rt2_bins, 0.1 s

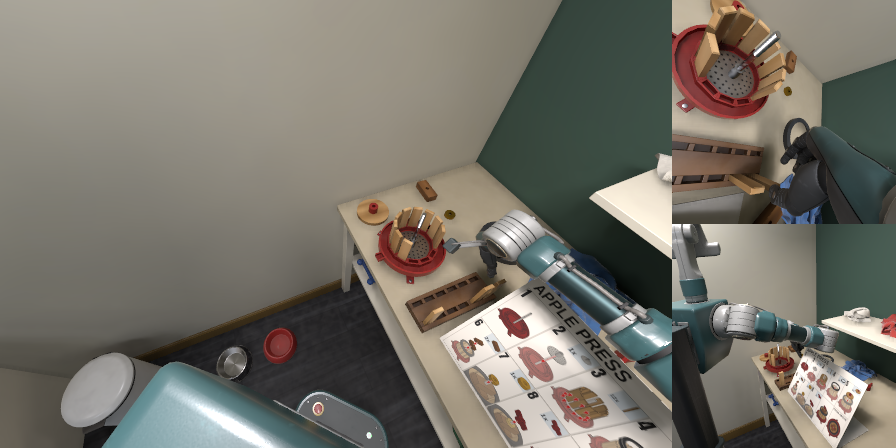R 558 -211 170, -13 -41 -90, 95 21 -23, 19, tips 15 23 124, 15 70 125, 7 44 74, -10 40 66, -21 39 59. Base. Camera 122 24 762, 55 23 -80, 39 -92 0

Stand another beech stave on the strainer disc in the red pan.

0 125 124 124 124 129 141 205 128 128 128 128 128 128 128 128 128 128 128 128 128 128 128 128 128 128
